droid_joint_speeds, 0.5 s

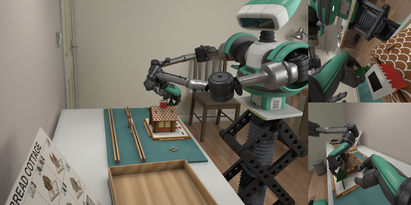R joints 57 72 -64 90 148 -58 -45, 468 -228 968, -26 65 -71, 72 62 30, 9, tips 15 29 125, 15 63 125, 7 44 74, -10 40 66, -21 39 60. L joints 78 -1 -77 56 114 -94 -133, 418 -143 927, -3 -46 -89, 100 -1 -2, 14, tips 14 -26 124, 15 -66 125, 6 -45 62, -10 -43 56, -22 -42 51. Torso joints 274. Base. Camera 788 1154 1387, -20 -93 -32, -98 20 5

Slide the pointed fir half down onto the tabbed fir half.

[0.00, 0.00, 0.00, 0.00, 0.00, 0.00, 0.00, 0.91, 0.000, 0.000, 0.000, 0.000, 0.000, 0.000, 0.000, 0.000, 0.000, 0.000, 0.000, 0.000, 0.000, 0.000, 0.000, -0.06, 0.01, 0.00, -0.01, -0.02, 0.03, -0.07, 1.00, 0.000, 0.000, 0.000, 0.000, 0.000, 0.000, 0.000, 0.000, 0.000, 0.000, 0.000, 0.000, 0.000, 0.000, 0.000, 0.000, 0.000, 0.000, 0.000]
